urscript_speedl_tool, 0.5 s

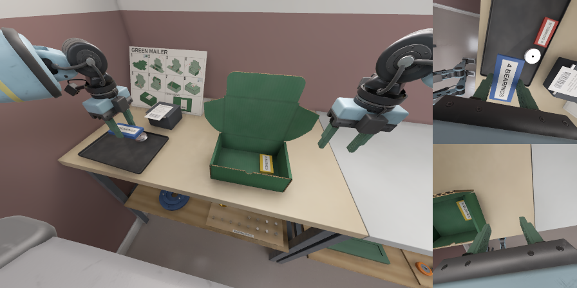R 322 274 270, 1 100 1, 98 -1 -21, 62. L -301 302 375, 0 100 0, 26 0 97, 49. Base. Head 12 45. Camera 435, 0 71 71, 100 0 0

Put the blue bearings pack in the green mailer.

speedl(in_tool([0.000, 0.000, 0.000, 0.00, 0.00, 0.00]), a=5) # right
rq_move(112) # right
speedl(in_tool([-0.269, 0.021, -0.008, -0.01, -0.01, 1.91]), a=5) # left
rq_move(161) # left
set_base([0.000, 0.000, 0.000])
set_head([0.00, 0.00])
